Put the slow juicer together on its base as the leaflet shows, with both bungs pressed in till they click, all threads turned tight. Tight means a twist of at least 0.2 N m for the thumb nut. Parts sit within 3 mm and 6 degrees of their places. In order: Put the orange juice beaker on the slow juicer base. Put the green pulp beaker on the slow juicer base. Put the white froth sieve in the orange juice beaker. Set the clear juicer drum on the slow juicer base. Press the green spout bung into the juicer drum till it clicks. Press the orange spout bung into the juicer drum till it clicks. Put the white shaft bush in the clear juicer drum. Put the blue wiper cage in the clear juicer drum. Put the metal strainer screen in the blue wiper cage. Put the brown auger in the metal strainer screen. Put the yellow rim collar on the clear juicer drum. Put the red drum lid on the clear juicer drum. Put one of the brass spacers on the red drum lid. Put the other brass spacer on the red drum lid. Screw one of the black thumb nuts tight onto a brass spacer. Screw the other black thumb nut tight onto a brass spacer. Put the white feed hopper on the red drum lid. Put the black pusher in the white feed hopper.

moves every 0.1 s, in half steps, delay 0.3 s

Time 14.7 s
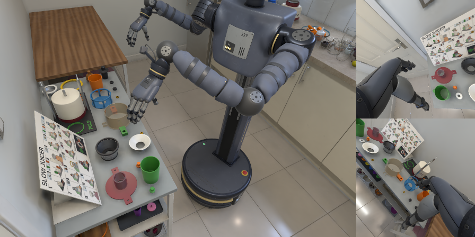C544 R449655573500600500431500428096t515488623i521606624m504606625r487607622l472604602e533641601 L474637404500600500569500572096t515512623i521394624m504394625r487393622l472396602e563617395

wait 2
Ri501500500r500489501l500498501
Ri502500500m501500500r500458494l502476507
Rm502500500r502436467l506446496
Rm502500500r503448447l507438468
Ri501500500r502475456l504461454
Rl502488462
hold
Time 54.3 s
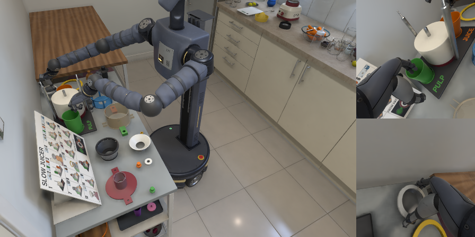C544 R295736557500600499405500531093t516491624i524600625m506598625r490540566l478539559e388672589 L389704475499600500600501491058t515487625i524413625m506415626r490460566l479460559e481656428

R500472500t500525504i499487502m500490500 L584516511500540500500t500491500i500512500m500512500
R504452498500492500500m500489500r500500497l501501497 L588518514499538498500t500501500i500506500m500501500
R508440494500482500500i499488502m500488500r500500497 L589518515499538498500t501495499i499503500m500504499
R518430491500474500500t501522503i499488501l500500498 L590518515499536498500t500497500i500503500m500504500
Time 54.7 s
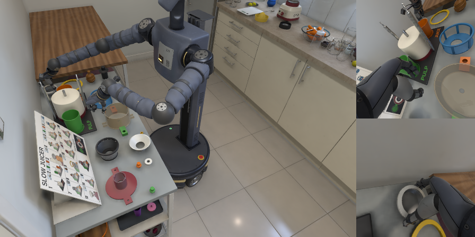C544 R295733557500600500405500531089t515494625i524598625m506597625r490541564l479540558e388671590 L407707477499600500593501463031t515475625i524429626m506430626r490460566l479460559e494658420

R528426484500468500500r500500497l500500498 L590516513501532497500t500494499i500503499m500504499e555498477
R535432479500466500500 L571512510502524499500t501488497i500507498m500506498r500500498l500500498e544494482
R538440478499464498500r500501497l500501498 L548508506500514500500t500498500i500502500m500501500r501500500l500501500
R540446477499464498500 L523504503499506498500t500493498i499504500m500504499r500500499l500500499
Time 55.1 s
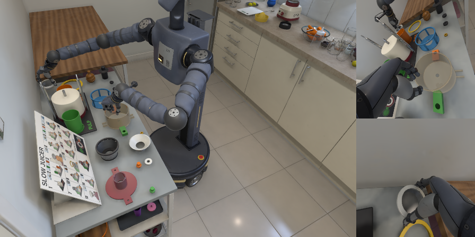C544 R299719555499600500401500513088t515494625i524597625m506597625r490541561l479540555e389666600 L427711481499600500579500439022t515471624i524433625m506434625r490460566l479460559e507659414

R540450477500464500500r500501497l500501498 L506500500t499504501i500497501m500499501r500500501l500500502
R540454477500464500500 Lt499505501i500499501
R542454476499464498500 Lr500500501
R548458474499464498500r500501499l500501498e507476527 L500500500t500504501
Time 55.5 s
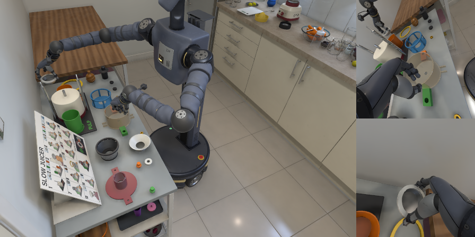C544 R307706550500600500401500486088t515494625i524597625m506597625r490541558l478541553e390662609 L433712481500600500575500434012t515464623i523437625m506437624r490460565l478461558e511658413

R551468470499466498500
R556482464499466498500
R561494460500464500500
R560508458500466500500
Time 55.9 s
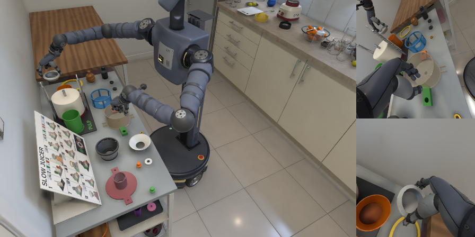C544 R318698544500600500408500460088t515494625i524597625m506597625r490542556l478542551e392658615 L433712481500600500575500434020t515470624i523435626m506436625r490460566l478461560e511658413

R557520459499470498500
R542528470499478498500
R524528484500486500500
R510516492
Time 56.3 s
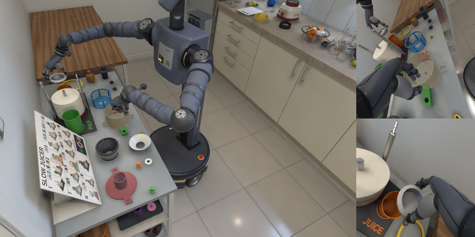C544 R331699535500600500421500438088t515494625i524597625m506597625r490542556l478542551e393658618 L433712481500600500575500434020t515471624i523435626m506436625r490460566l478461560e511658413

hold
R500500500
hold
R501502502t500521503r500501500
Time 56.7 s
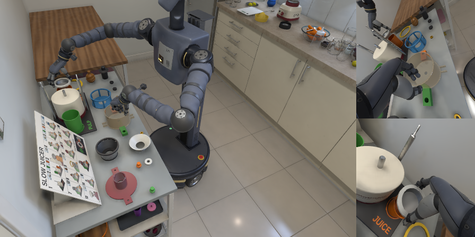C544 R334703533500600500425500434088t515494625i524597625m506597625r490542556l478542551e394659618 L433712481500600500575500434020t515471624i523435626m506436625r490460566l478461560e511658413

R497516503501498497500
R495532504503498497500
R497540503
R501538502
R502528499
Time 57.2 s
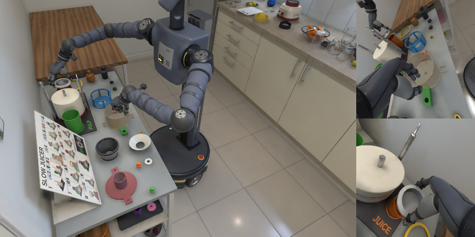C544 R334706533501600501426502433088t515494625i524597625m506597625r490543556l478542550e394660617 L433712481500600500575500434020t515471624i523435626m506436625r490460566l478461560e511658413

R502520499
R500510500
hold
hold
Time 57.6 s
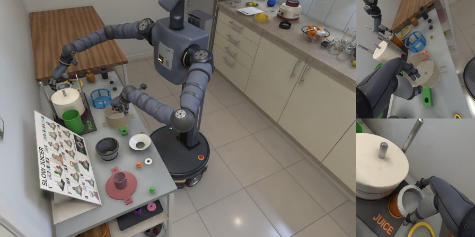C544 R333713534502600501426502433088t515494625i524597625m506597625r490543556l478542550e394662617 L433712481500600500575500434020t515471624i523435626m506436625r490460566l478461560e511658413

hold
Rt500510502i500494501m500494500
Rt500499500i500499500m500499500
Rt500499500i500502500m500502500
Rt500498499i500503500m500503500
Ri500503500m500504500
Rt500498500i500506499m500507500r500499502l500499501
Rt500498500r500500504l501497503
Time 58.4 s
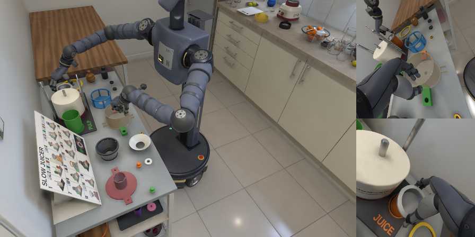C544 R333714534502600501426502433094t515491624i524600625m506599625r490543556l478542550e394662617 L433712481500600500575500434020t515471624i523435626m506436625r490460566l478461560e511658413

Rr500499504l500498504
Rm500502500r500497504l501498506
Rt500499500r500497504
Rr500499504l501500504
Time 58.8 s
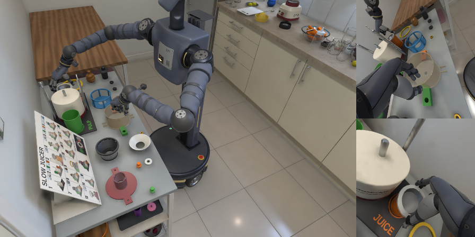C544 R333714534502600501426502433096t515489623i524606624m506605625r490543559l478540553e394662617 L433712481500600500575500434020t515471624i523435626m506436625r490460566l478461560e511658413

Rr500501503l500500502
Rr500500502l500500502
Rr500500502
R500490500
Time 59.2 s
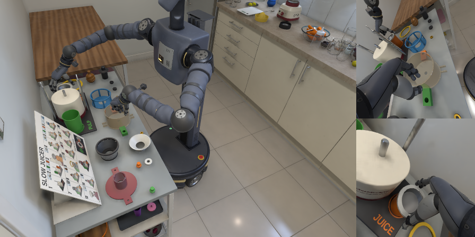C544 R333714534502600501426502433096t515488623i524606624m506606625r490540564l479539558e394662617 L433712481500600500575500434020t515471624i523435626m506436625r490460566l478461560e511658413

R500472500
R500456500
R502452499
R502462499
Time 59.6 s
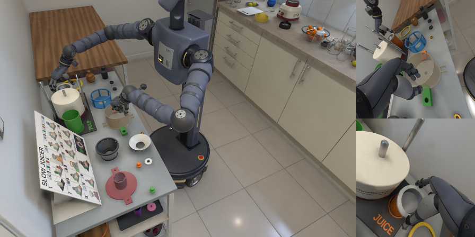C544 R333711534502600501426502433096t515488623i524606624m506606625r490540566l478539559e394662617 L433712481500600500575500434020t515471624i523435626m506436625r490460566l478461560e511658413

R500482500502500499500
hold
hold
hold
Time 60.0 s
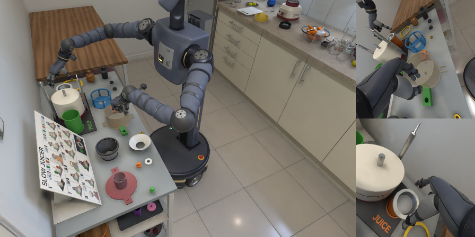C544 R334704534502600502426503433096t515488623i524606624m506606625r490540566l478539560e393660617 L433712481500600500575500434020t515471624i523435626m506436625r490460566l478461560e511658413

R520496502500494500500t500510501i500488501m500492500
R541488505500488500500t500513501i500485501m500488500
R560474514498480501500t500514501i500486500m500488500
R576464521498472501500i500489500m500488500
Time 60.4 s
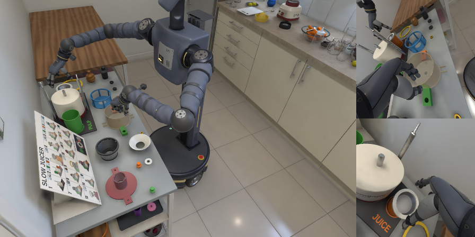C544 R335703534502600502427503432096t515489623i524603625m506605625r490540566l478539560e394659618 L433712481500600500575500434020t515471624i523435626m506436625r490460566l478461560e511658413

R582460525500466500500t500506500i500488500m500488500
R579462524499464498500t500501499i500487500m500488500
R574464517499462498500t500501498i500488500m500488500
R574468513499462498500t500508499i500488500m500488500
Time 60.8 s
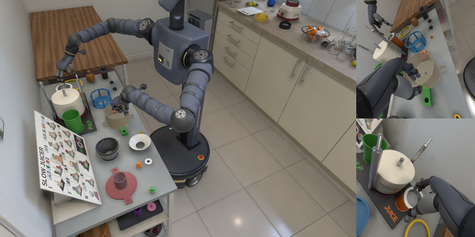C544 R350697538500600502442502419067t515505627i524585625m506589625r490540566l478539560e399651628 L433712481500600500575500434020t515471624i523435626m506436625r490460566l478461560e511658413

R572472503499462498500t500510500i500488500m500488500
R570478493499464498500t500511500i500495500m500488500
R569492478499464498500t500511500i500495500m500495500
R562504468499462498500t500511500m500494500
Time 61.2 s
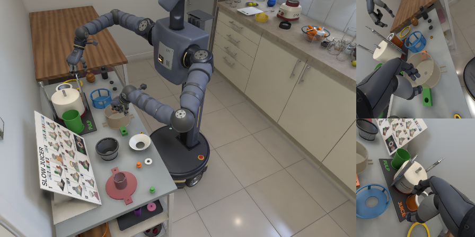C544 R366690541500600502466502406046t515511624i524569625m506574626r490540566l478539560e405642636 L433712481500600500575500434020t515471624i523435626m506436625r490460566l478461560e511658413

R556516457499462498500t500511500
R552524453499464498500t500502499i500498499m500497499e474540468 L500500500
R547532452498464501500t500508498i499495499m500495498r500500498l501500499e473540461
R546536453498464501500t500502500i500499500m500499500r499500500l501500500e474544457
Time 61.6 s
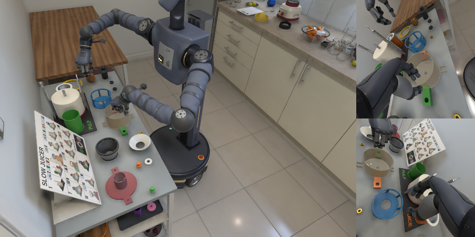C544 R380690534500600501494501400027t515524625i524564625m506565626r490540566l478539560e403645633 L433712481500600500575500434020t515471624i523435626m506436625r490460566l478461560e511658413

R547540450499464498500t500510498i499497499m500497499r500500499l500500499
R547542450499464498500t501515496i499495498m500494498r500500497l500500498
R548546450498464501500t499500500i500502500m500501500r500500501l500500501
R554548447498464501500t499495502i501505501m500504501l500500501
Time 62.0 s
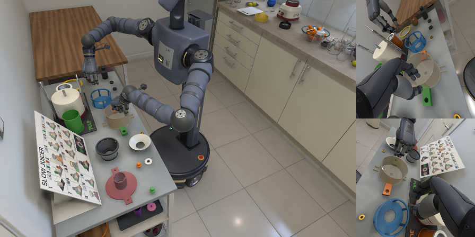C544 R391698524500600501521501402018t515529624i523562625m506562625r490540565l479539559e397655624 L433712481500600500575500434020t515471624i523435626m506436625r490460566l478461560e511658413

R558546448500466500500r500500502
R557540450500470500500r500500501
R549528462498478501500
R537516478500486500500
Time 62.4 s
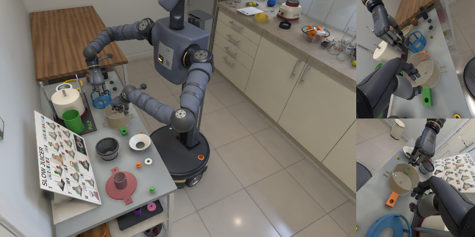C544 R402708512500600500547500412019t515530624i524564625m506564625r490540566l478539559e393667611 L433712481500600500575500434020t515471624i523435626m506436625r490460566l478461560e511658413

R520506492
hold
hold
hold
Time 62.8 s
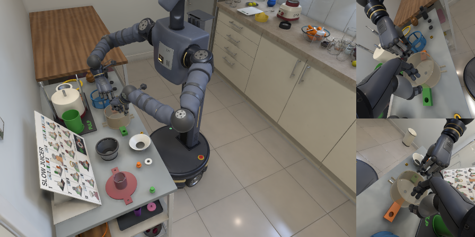C544 R410712507500600500557500418020t514529624i524565625m506564625r490540566l478539559e392673603 L433712481500600500575500434020t515471624i523435626m506436625r490460566l478461560e511658413

R500514500 L501514502
R501530502498500501500 L500530504
R501540502 L498540505
R499542503 L499542503
R500536500 L500536500
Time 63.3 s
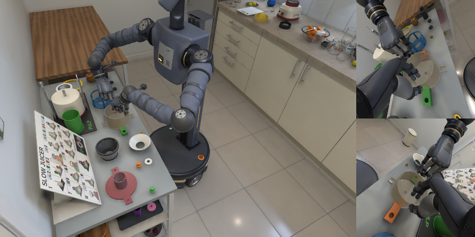C544 R411714507500600500557500418020t514529624i524565625m506564625r490540566l478539559e393674604 L433714482500600500575500434020t515471624i523435626m506436625r490460566l478461560e511660413

R502526499 L500526500
R500512500 L500514500
hold
R500500500
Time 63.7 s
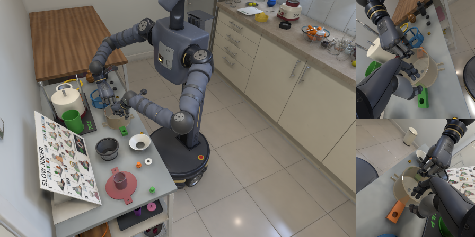C544 R411723507500600500557500418020t514529624i524565625m506564625r490540566l478539559e394676604 L433723482500600500575500434020t515471624i523435626m506436625r490460566l478461560e511664415

L500498500502500499500
hold
hold
Rt501505500i500497500m500497500 Lt500495500i500506499m500503500
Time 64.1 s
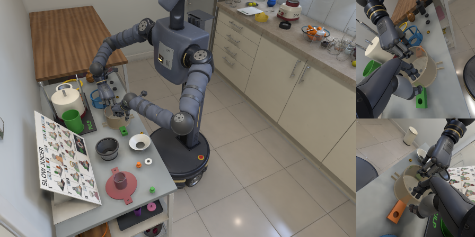C544 R410724507500600499557500418020t514529624i524565625m506564625r490540566l478539559e395677604 L433724482500600500575500434020t515471624i523435626m506436625r490460566l478461560e511664415

Rm500496500 Li500507499m500504500
Rt500505500i500497500 Lt500495500i500506500m500504500
Rt500505500i500496500m500496500 Lt500495500i500504500m500504500
Rt500504500m500496500 Lt500496500i500504500m500504500
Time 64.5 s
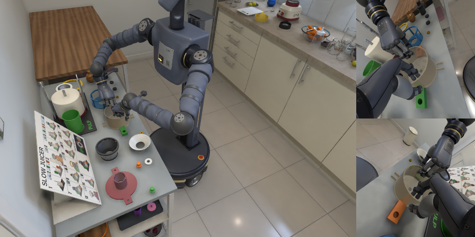C544 R411724507500600499557500418017t515531624i524563625m506563625r490540566l478539559e395677604 L433724482500600501575500434016t515469624i524438625m506437625r490460566l478461560e511664415

Rt500504500i500496500m500496500 Lt500495500i500505500m500504500
Rt500504500i500496500m500496500 Lt500495500i500505500m500505500
Rt500504500i500496500m500496500 Lt500495500i500505500m500505500
Ri500496500m500496500 Lt500500499i500500499m500505500
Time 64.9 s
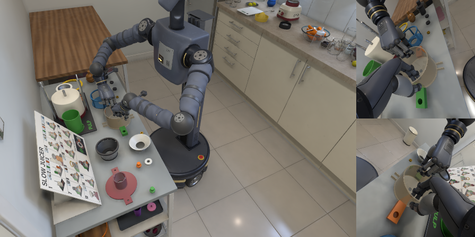C544 R411724507500600499557500418007t515537624i524559625m506558625r490540566l478539559e395677604 L433724482500600501575500434005t515463624i524444625m506442625r490460566l478461560e511664415

Rt500499500i500496500m500501500 Lt501490497i499506498m500503499l501500499
Rt501509497i499497499m500496498 Lt503472487i496514493m499511493r500500498l501500498
Rt503527488i497489495m499488493r500500497l501500498 Lt506457475i494522489m498518487r500500497l501500497
Rt506541477i495482491m498481489 Lt507454470i494524487m498520486
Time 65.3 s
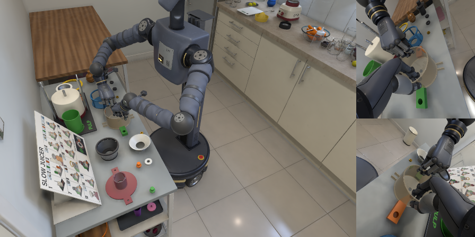C544 R411723507500600499557500418001t515539625i524555625m506555626r490540566l478539559e395677604 L433723482500600501575500434001t515462625i524446626m507446626r490460566l478461560e511664415

Rt504534482i496485493m499484491r500500497l501501497 Lt507455471r500500497l501500497
R500496500r500500497 L500498500r500500497
R503484501t504537479i494484492m498483491r500500497l501500497 L500484500t508456471l500500498
R500468500t507539477i497482491m501482489r500500497l500500498 L500468500i494524487r500500497l500500498
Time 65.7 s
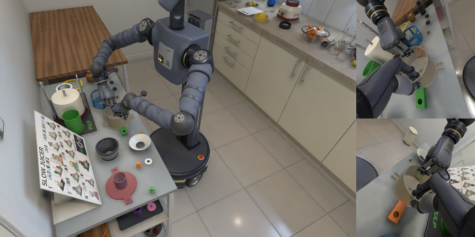C544 R410724507500600499557500418000t516541624i526553625m507554624r490540564l479539558e395677604 L433724482500600501575500434000t515459624i524447625m506447624r490460563l479461557e511664415

R500446500t508542473i496480489m501480487r500500497l500500498 L501446502
R500426500t506544470m498480487l500500498 L500426500r500499497l500499498
R498406501t506544471i493480489r500501497l500501498e480464493 L496406502
R495392504l500501498e477456492 L495392504
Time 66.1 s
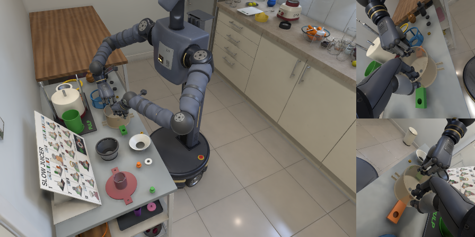C544 R410719507500600499557500418000t516541624i527553625m507553625r490540560l479540555e393674604 L433719482500600501575500434000t514459624i524447625m506447624r490460560l479460554e511661414

R492386506e478456489 L492386508r500499498l500499498
R488386507 L489386509
R482388509r499501499l500501499 L481388512e469434504
R475390513 L476392514r499498499
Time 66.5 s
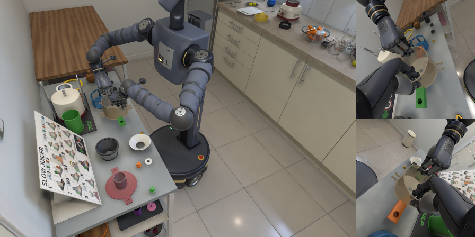C544 R410698508500600499557500418000t515542624i523554625m506554625r490541557l479541552e389666603 L432698482500600501575500434000t515459624i524447625m506447624r490459558l479460553e508650412

R465394519 L465396519500502500500
R453400524r500502499 L454402525
R439414531500502500500 L438414532
R425428538 L425428538
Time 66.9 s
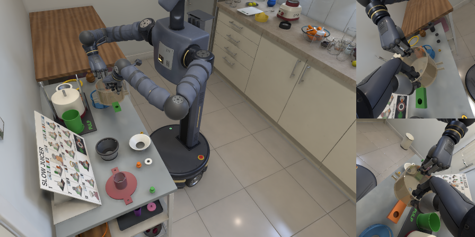C544 R405674510500600499557500418000t515542624i523554625m506554625r490542556l478542551e385657600 L427674485500600501575500434000t515459624i524447625m506447624r490458556l478459551e500637414

R413442540 L414442542
R406454539 L406454541498502501500e423464566
R402460534502502499500 L402460536e429468570
R400462530 L400462530e431474578
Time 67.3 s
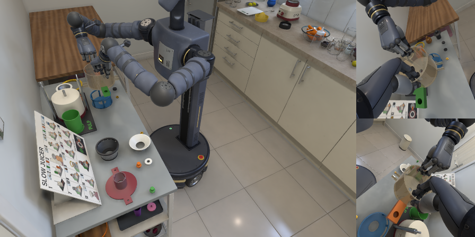C544 R391656517500600499557499418000t515542624i523554625m506554625r490543556l478542551e384650601 L413656492501600501575500434000t515459624i524447625m506447624r490457556l478459551e484628424

R396468521 L396468521e434476586
R394478509e488462461 L394478511e442466591
R396498493e489460457 L396500495501502502500e454468588
R405520479501502502500e489474446 L405520479e458486587
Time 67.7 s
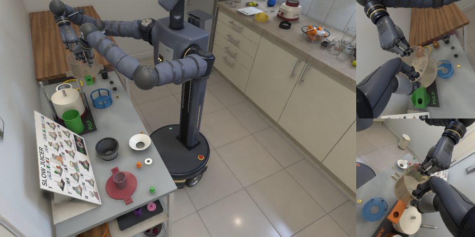C544 R369647525501600499556499417000t515542624i523554625m506554625r490543556l478542551e383645597 L391648499501600500574499433000t515459624i524447625m506447624r490457556l478459551e468622442

R419546466e491492441 L419542466e461514579
R434560460 L434558460e463532578
R457556468 L457558468
R477544481 L480544482
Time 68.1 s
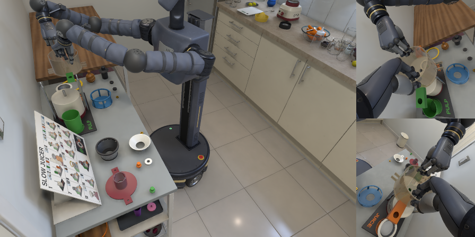C544 R348649523501600499555499417000t515542624i523554625m506554625r490543556l478542551e380639585 L370649497501600501574500432000t515459624i524447625m506447624r490457556l478459551e459619461

R494524492499500503500 L494522492i493524487m499519489
R501508497
hold
hold
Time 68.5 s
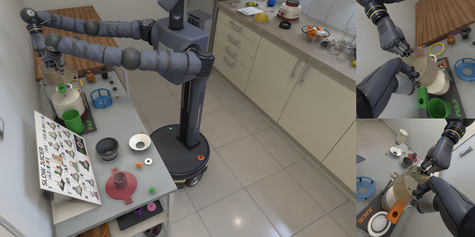C544 R340660517501600500555499417000t515542624i523553624m506554625r490543556l478542551e380641579 L362660492501600501574500432000t515459624i524448625m506447624r490457556l478459551e455625469

hold
hold
R503498501497500503500 L502500499495500504500
R503500501495500509500 L503502501492498508500
